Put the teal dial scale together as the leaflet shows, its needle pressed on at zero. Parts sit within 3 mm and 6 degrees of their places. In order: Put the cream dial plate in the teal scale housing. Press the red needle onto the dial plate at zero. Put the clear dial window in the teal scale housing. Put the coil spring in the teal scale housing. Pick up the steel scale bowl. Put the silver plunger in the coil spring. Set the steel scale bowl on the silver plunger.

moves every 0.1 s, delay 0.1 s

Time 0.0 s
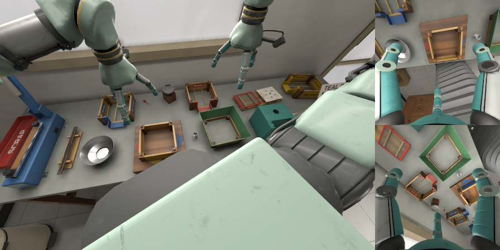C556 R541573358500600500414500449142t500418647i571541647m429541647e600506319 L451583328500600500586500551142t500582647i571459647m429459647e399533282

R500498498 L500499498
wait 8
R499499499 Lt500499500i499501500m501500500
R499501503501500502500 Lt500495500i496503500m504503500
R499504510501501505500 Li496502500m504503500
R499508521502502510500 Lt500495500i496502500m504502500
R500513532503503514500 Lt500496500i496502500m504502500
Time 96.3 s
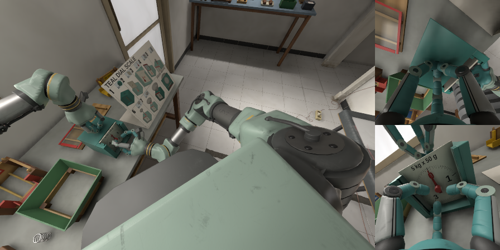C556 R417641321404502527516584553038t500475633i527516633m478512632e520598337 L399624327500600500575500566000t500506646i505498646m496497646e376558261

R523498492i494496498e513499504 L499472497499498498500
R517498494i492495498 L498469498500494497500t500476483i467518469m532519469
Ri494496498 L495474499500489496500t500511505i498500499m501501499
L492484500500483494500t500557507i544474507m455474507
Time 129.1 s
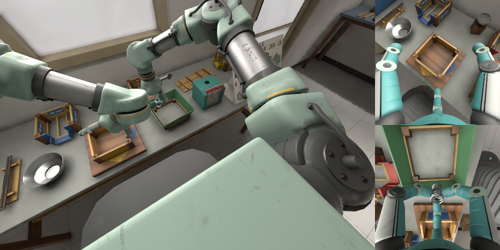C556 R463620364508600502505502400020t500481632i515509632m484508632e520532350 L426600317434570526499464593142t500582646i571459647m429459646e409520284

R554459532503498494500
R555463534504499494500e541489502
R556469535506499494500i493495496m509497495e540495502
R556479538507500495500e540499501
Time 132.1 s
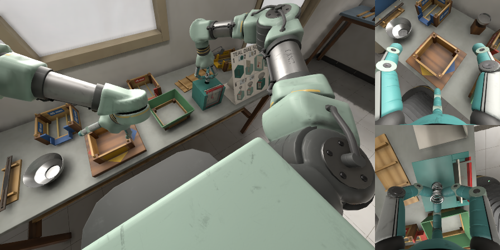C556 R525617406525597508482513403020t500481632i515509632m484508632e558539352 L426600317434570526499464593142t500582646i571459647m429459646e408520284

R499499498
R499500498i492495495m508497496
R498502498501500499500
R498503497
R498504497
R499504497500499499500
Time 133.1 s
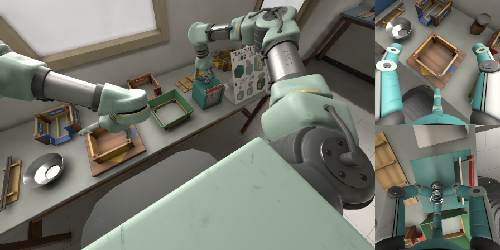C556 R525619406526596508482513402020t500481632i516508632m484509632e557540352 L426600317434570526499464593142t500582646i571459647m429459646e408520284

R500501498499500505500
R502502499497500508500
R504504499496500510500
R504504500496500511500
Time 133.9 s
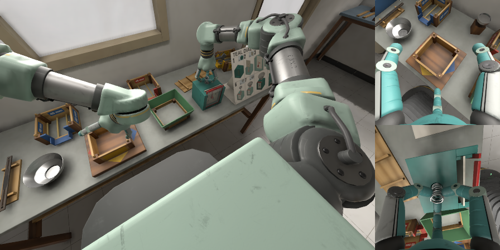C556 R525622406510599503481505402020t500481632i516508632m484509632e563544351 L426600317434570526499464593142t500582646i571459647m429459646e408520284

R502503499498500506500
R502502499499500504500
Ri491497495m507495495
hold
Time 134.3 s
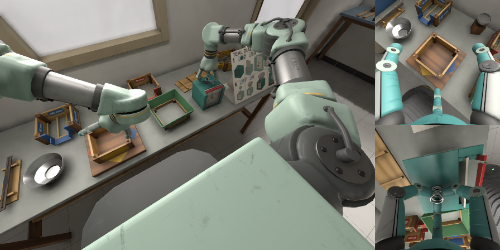C556 R526624406502600501481501402020t500481632i516508632m484509632e566546351 L426600317434570526499464593142t500582646i571459647m429459646e408520284

hold
hold
hold
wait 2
Rt500502499i496498497m504498497 L494500497500499498500
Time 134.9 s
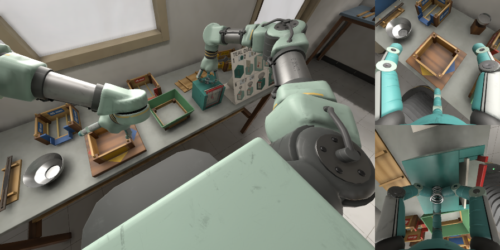C556 R526624406502600501481501402020t500481632i515509632m484508632e567547351 L426600317434570526499464593142t500582646i571459647m429459646e408520284

Rt500501500i499500500m501500500 L486502494501498496500
R499494498t500499500i501501500m499501500 L473505489501496492500
R499490498t500497500i502501500m498501500 L461508485501494489500
R499485498t500496499i503502499m497501499 L448511481501492485500
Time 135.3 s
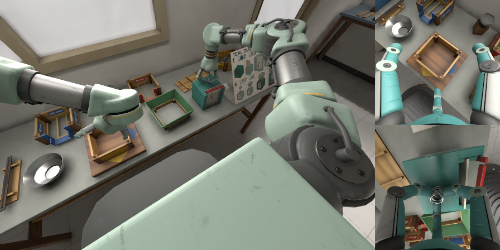C556 R526624406502600501481501402023t500480633i516510633m482509633e566547350 L421601315437573525495464593142t500582646i571459647m429459646e403521281

R499482498t500500499i500500499m501499500 L438514478501491482500
R500482498t500493500i507504500m494504500 L433516476501490481500
R500483498t500489504i514508507m487509507 L431518475500489480500
Rt500484511i520511514m481512514 L432519476500488481500
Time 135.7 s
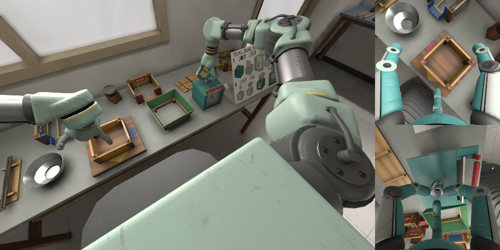C556 R526619406502600501481501402033t500474632i521512632m479511633e567544350 L403607309450584520478466591142t500582646i571459647m429459646e382527265

Rt500477513i518510511m482511511 L432521476499488481500
Ri515508507m486509507 L432523476499488482500
Rm492505502 L432524476498488482500
L433526476498488482500
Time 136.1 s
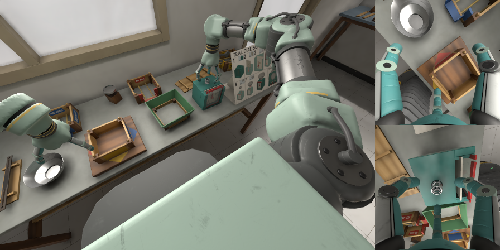C556 R526617406502600501481501402082t500451646i542524646m458524646e568544350 L382614302466593513460474588142t500582646i571459647m429459646e365536242

L434527477497487483500
Rt500499500 L434528477497487483500
L436529478496487484500
R500498499 L441527479497489485500
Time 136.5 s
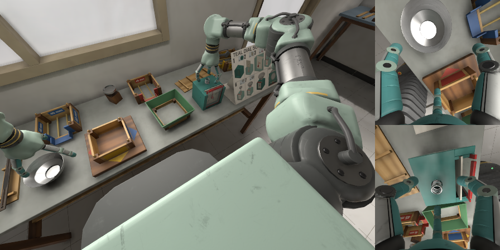C556 R526617406502600501481501402087t500449646i545525647m455526646e568544351 L361623295484599506444486582142t500582646i571459647m429459646e360545226

L448525481497490487500
L460519485497492490500
L472513490498494493500
L485506494
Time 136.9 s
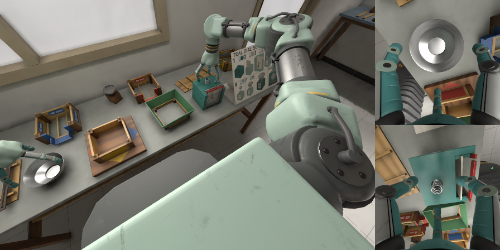C556 R526617406502600501481501402087t500448647i545526647m455526646e568543351 L346631290498600501434498575142t500582646i571459647m429459646e359551222

L493502497
hold
hold
hold
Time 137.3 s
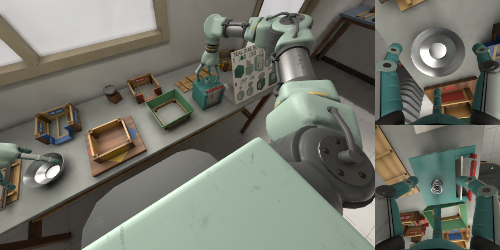C556 R526617406502600501481501402087t500448647i545526647m455526646e568543351 L342632289500600500433500574142t500582646i571459647m429459646e359552223

L501499499
hold
R501499499 L502499499
hold
hold
R501499499
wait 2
Lt500502499i501499499m499499499
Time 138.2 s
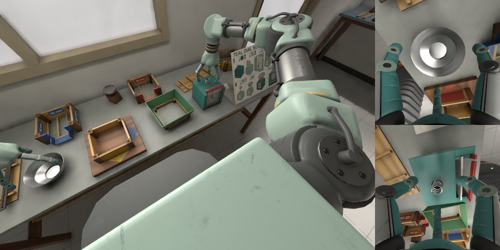C556 R526617407502600501481501402087t500448647i545526647m455526646e568544351 L343633289500600500433500574142t500582646i571459647m429459646e359552223

Lt500509496i508496496m492496496
Lt500518488i516491489m484491489
Lt500523484i521488485m479488485
Lt500518485i517490486m483490486
hold
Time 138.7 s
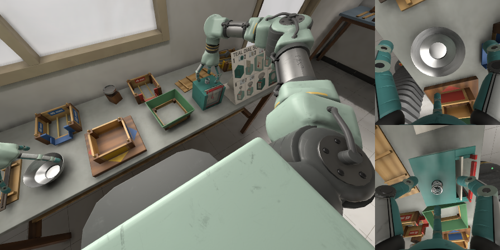C556 R526617407502600501481501402087t500448647i545526647m455526646e568544351 L343633289500600500433500574142t500599636i585451638m415451637e359552223

hold
hold
hold
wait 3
L501505500t500492508i492505506m508505506
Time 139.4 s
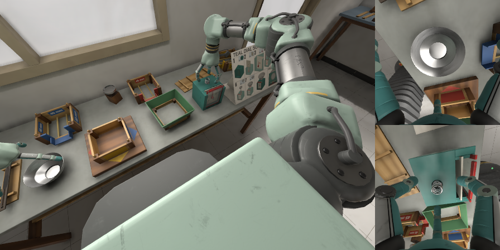C556 R526617407502600501481501402087t500448647i545526647m455526646e568544351 L343633289500600500433500574142t500609627i595445629m405445629e359552223

L501512500t500498501i498501502m502501502
L501523500t500495503i493504506m507504506
L501530500t500494505i496502502m504502502
L501532499t500496504i497502501m503502501
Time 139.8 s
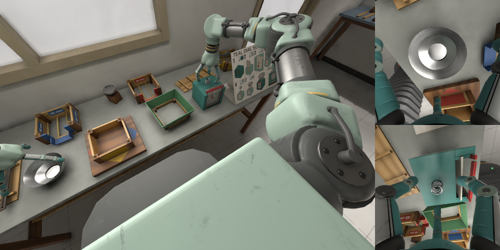C556 R526617407502600501481501402087t500448647i545526647m455526646e568544351 L343637289500600500433500574142t500604631i590448634m411448634e359554224

L501529499t500496503i498501500m502501500
L501521500
L501513499t500492505i491505506m509505506
L501506499t500499501i498501502m501501502
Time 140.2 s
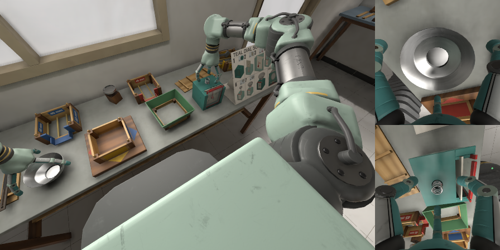C556 R526617406502600501481501402087t500448647i545526647m455526646e568544350 L343646289500600500433500574142t500598636i586450635m414450635e360559226

Lt500497502i493504504m506504504
Lt500503498i502499498m497499498
hold
Li504498498
hold
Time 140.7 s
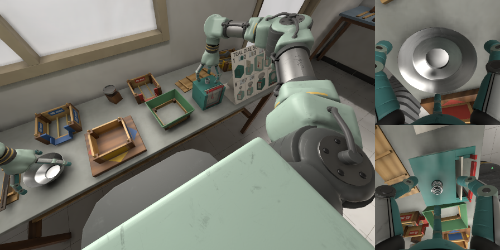C556 R526617406502600501481501402087t500448647i545526647m455526646e568544351 L343647289500600500433500574142t500597637i583452637m417452637e360560226

hold
Lm500499500
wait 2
Lt500492506i493504506m507504506
Lt500489508i490506508m510506508
Lt500489508i489506508m511506508
Lt500490505i489506506m511506506
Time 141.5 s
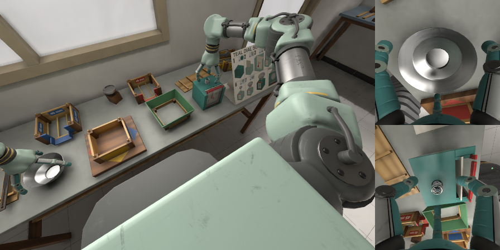C556 R526617406502600501481501402087t500448647i545526647m455526646e568544350 L343647289500600500433500574142t500591641i580454640m420454640e360560226

Lt500491503i490506504m510506504
Lt500492502i491505502m509506502
Li498501501
Lt500505498i496502502m504502502
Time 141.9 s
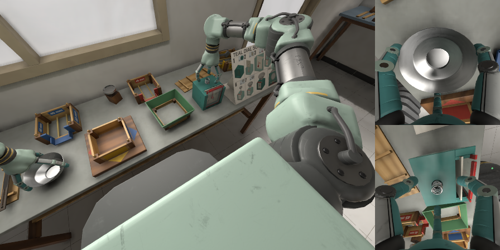C556 R526617406502600501481501402087t500448647i545526647m455526646e568544351 L343647289500600500433500574142t500580646i569461646m431461646e360560226

Lt500501500i489506504m509505504
Lt500494502i483510505m515508505
Lt500490503m515508504
Li486507503
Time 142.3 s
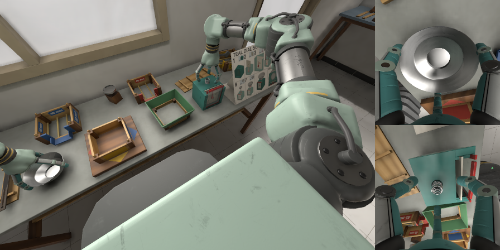C556 R526617407502600501481501402087t500448647i545526647m455526646e568544351 L343647289500600500433500574141t500583645i567463647m433463647e360560226

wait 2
R501496498500502500500 L501495499i487508503
R501492497500505500500 L501490499
R502487495500509501500 L500480499m513508503
R504484493500513501500e503489498 L500469499
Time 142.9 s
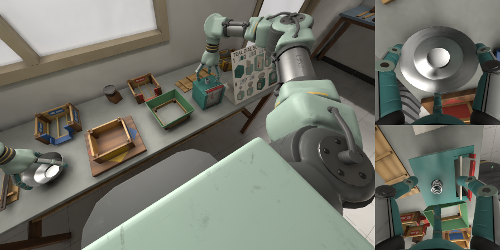C556 R527616406502600500478501402087t500448647i545526647m455526646e568543350 L343646289500600500433500574140t500582645i566463647m434463647e360560226

R509483491501517501500e508488497 L501456499
R513484489501520500500e511487495 L501447499t500490504i488508504m512508504
R517487489501522500500 L502440499
R518491489501523500500 L501438499
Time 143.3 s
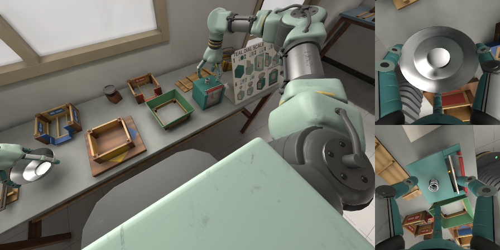C556 R529611404501600501461502408087t500448647i545526647m455526646e572539349 L343633289500600500433500574140t500583645i567463647m434463647e359554223

R517495491502523501500 L501441499
R515498493502523501500 L501447499t500489503i489509503m511509503
R511500495502521501500 L501459499
R507501497502519500500 L501470499
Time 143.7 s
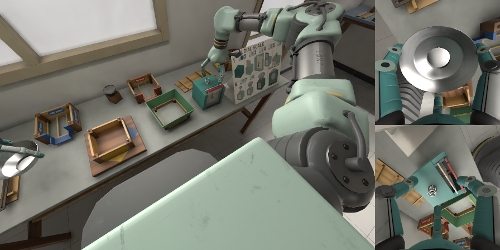C556 R534610402501600503439503421087t500448647i545526647m455526646e578537346 L343615289500600500433500574141t500583646i567464647m433463647e359544221

R504501498502514500500 L501483499
R502501499502510500500 L500491499
R502500499501506500500
R501499499
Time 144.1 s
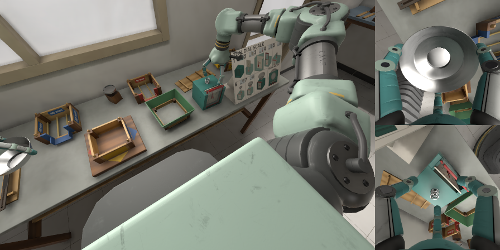C556 R535611401501600505427504432087t500448647i545525647m455526646e580537345 L343610289500600500433500574140t500583645i567464647m433464647e359541220

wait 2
Li490509503m510509503
hold
B501500503
B503501511
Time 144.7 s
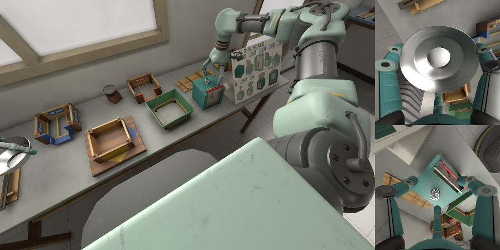C556 R536611401501600505426504433087t500448647i545525647m455526646e580537345 L343610289500600500433500574140t500583645i567464647m433464647e359541220

B506503524
B510504537
R498498498500500500500 Lt500488504i491509503m509509503 B513506550
B516507560
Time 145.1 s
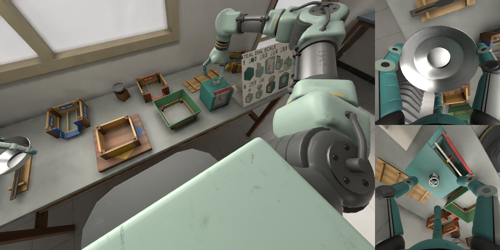C556 R535611402501600505426504433087t500448647i545525647m455526646e581537344 L343609290500600500433500574140t500583645i567464647m433464647e358541223

B517508568
B519509575
B520510580
B521510582
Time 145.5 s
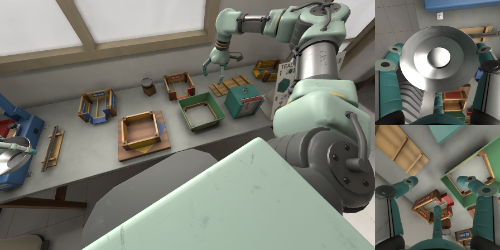C556 R535611401501600505426504433087t500448647i545525647m455526646e584537342 L343609289500600500433500574141t500583645i567465647m433465647e359541224

B521510581
B520510579
B519509575
B517508568
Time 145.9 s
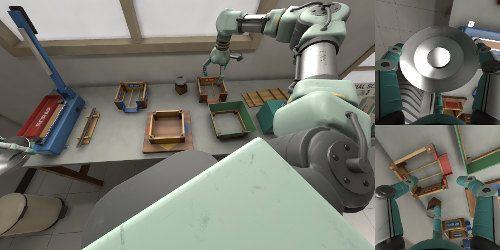C556 R536611401501600505426504433087t500448647i545525647m455526646e585537342 L343610289500600500433500574141t500583645i567465647m433465647e360541223

R501498498 B515507559
B513506549
B510504538
B506502525
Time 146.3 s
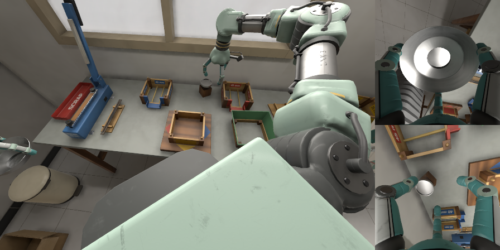C556 R536610401501600505426504433087t500448647i545525647m455526646e583537344 L343610289500600500433500574141t500583645i567465647m433465647e360541222

hold
hold
Li492509503m508508503
hold
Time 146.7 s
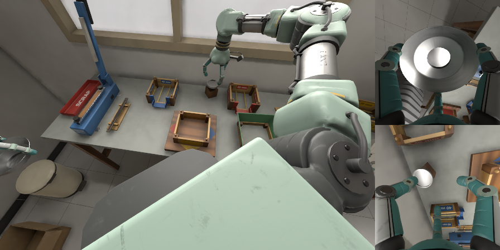C556 R536611401501600505426504433087t500448647i545525647m455526646e581537345 L343609289500600500433500574141t500583645i567465647m433464647e359541220

hold
hold
hold
hold
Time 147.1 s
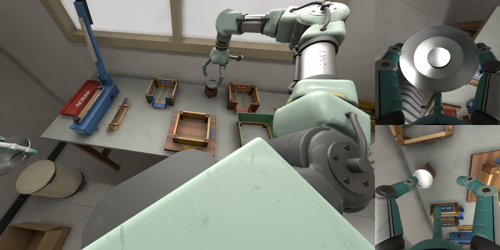C556 R535611401501600505426504433087t500448647i545525647m455526646e580537345 L343610289500600500433500574141t500583645i567465647m433464647e359541220

hold
hold
hold
R500499499
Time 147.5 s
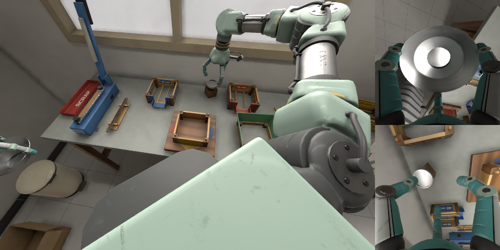C556 R535611401501600505426504433087t500448647i545525647m455526646e580537345 L343609289500600500433500574141t500583645i567465647m433464647e359541220

hold
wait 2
R501501503
R501505508
R501512517
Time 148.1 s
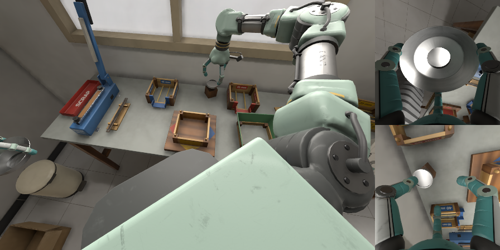C556 R535611401501600505426504433087t500448647i545525647m455526646e580537345 L343610289500600500433500574141t500583645i567465647m433464647e359541220

R502517524
R502521530501500500500
R502521531
R502518525
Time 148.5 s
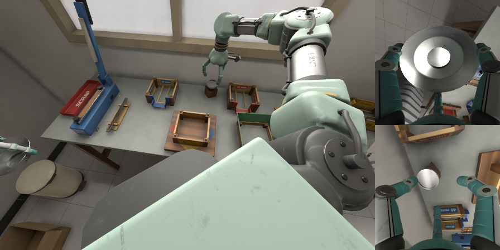C556 R536616408501600504426504433087t500448647i545525647m455526646e574540348 L343610289500600500433500574141t500583645i567465647m433464647e359541221

R502512517
R502506509
Li491508503
hold
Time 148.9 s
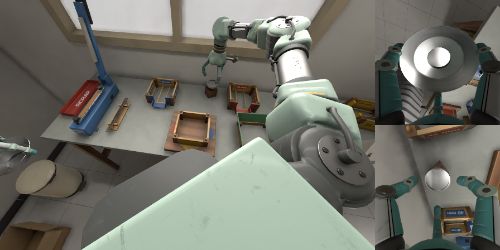C556 R536621415501600505426504433087t500448647i545525647m455526646e568545351 L343610289500600500433500574141t500583645i567465647m433464647e359541220

hold
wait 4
R500504498
R500510498
R500521498
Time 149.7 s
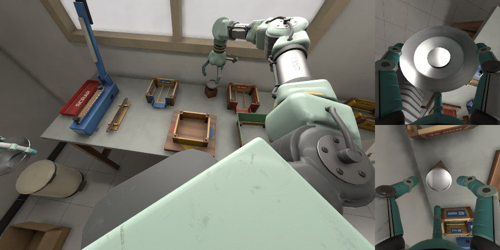C556 R536621416501600505426504433087t500448647i545525647m455526646e567545351 L343610289500600500433500574141t500583645i567465647m433464647e359541220

R501527499501499500500
R501529499
R501526499
R501519498
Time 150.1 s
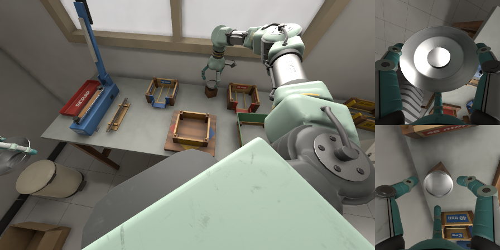C556 R536629416501600506426505433087t500448647i545525647m455526646e566550351 L343610289500600500433500574141t500583645i567465647m433464647e359541220

R500512498
R500505498
hold
hold
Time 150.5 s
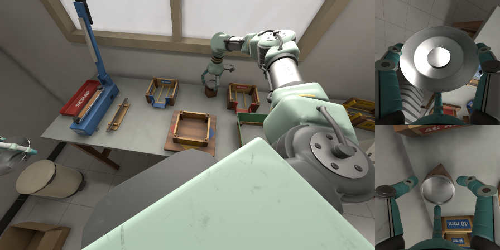C556 R536635416501600506426505432087t500448647i545525647m455526646e565553351 L343610289500600500433500574141t500583645i567465647m433464647e359541220

hold
Rt500505500i495498500m505498500
hold
Rt500505500m504497500
Rt500505499i496497499m504497499
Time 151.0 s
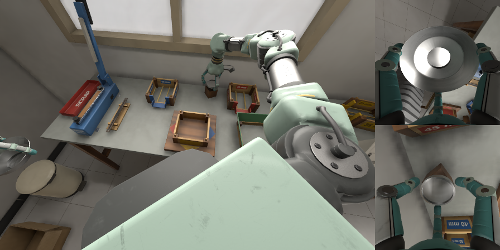C556 R536635416501600506426505432079t500452647i541524647m459524646e565553351 L343610289500600500433500574141t500583645i567465647m433464647e359541220

Rt500505498i496497498m504497498
Rt500505497i496497497m504498497
Rt500505494i495497494m505497494
Rt500502500i497499500m503499500
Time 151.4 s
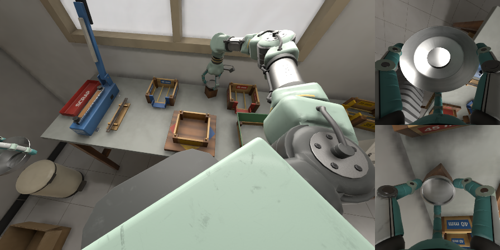C556 R536635416501600506426505432069t500458644i537521644m463521644e565553351 L343610289500600500433500574141t500583645i567465647m433464647e359541220

Rt500505501i493496500m507496500
Rt500509501i488493500m512493500
Rt500511498i486492497m514491497
hold
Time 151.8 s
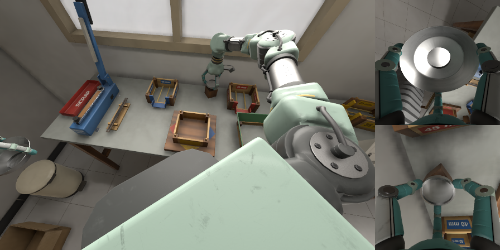C556 R536635416501600506426505432066t500459645i536520644m464521644e565553351 L343610289500600500433500574141t500583645i567465647m433464647e359541220

hold
R501495499
R501489498
R501480498e498489501 Le501500504
R500470498e500483500
R496462495500501500500e500478500
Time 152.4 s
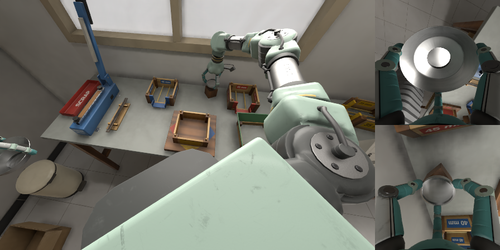C556 R537633416501600506426505432066t500459645i536520644m464521644e566552351 L343610289500600500433500574141t500583645i567465647m433464647e359541220

R491457492
R482459485500502500500
R472462478500504500500
R460466469499505500500
